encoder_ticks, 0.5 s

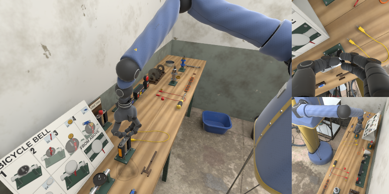R joints 110 5 -125 101 -54 13 -57, 702 100 111, 0 0 -100, -49 -87 0, 0, tips 0 -13 159, 15 8 160, -15 12 161. Torso joints 778. Base. Camera 333 610 736, 39 -75 -54, -88 -47 2
3296,2103,628,3196,1431,2200,1403,0,0,-13,159,15,8,160,-15,12,161,778,0,0,2048

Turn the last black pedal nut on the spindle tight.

3258,2133,684,3202,1368,2164,1812,0,0,-8,155,15,4,158,-15,7,158,778,0,0,2048
